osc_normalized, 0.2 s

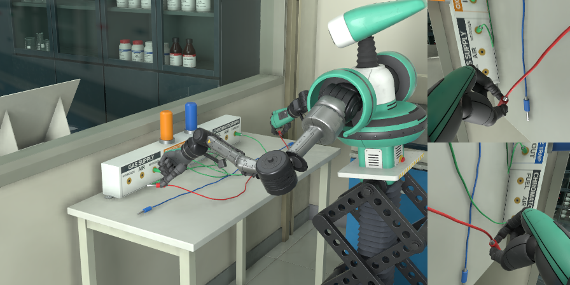R 518 -341 870, 31 -64 -70, 81 57 -15, 1, tips 15 36 123, 16 59 124, 7 45 63, -11 43 56, -22 42 51. L 562 390 869, 38 59 -71, -75 65 15, 0, tips 15 -37 124, 16 -60 125, 7 -45 63, -10 -42 57, -22 -41 51. Base. Camera -616 1866 1574, 53 -80 -29, -83 -55 0

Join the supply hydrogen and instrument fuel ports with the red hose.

[0.221, 0.235, 0.012, -0.053, 0.057, 0.331, 1.00, 0.000, 0.008, -0.004, 0.003, -0.011, -0.004, 0.000, 0.000, 0.000, 0.000, 0.000, 0.000, 0.000, 0.000, 0.000, 0.145, -0.067, -0.001, 0.053, 0.064, -0.295, 1.00, 0.000, 0.000, 0.000, 0.000, 0.006, -0.004, 0.000, 0.000, 0.000, -0.006, -0.005, -0.003, 0.000, 0.000, 0.000, 0.000, 0.000, 0.000]
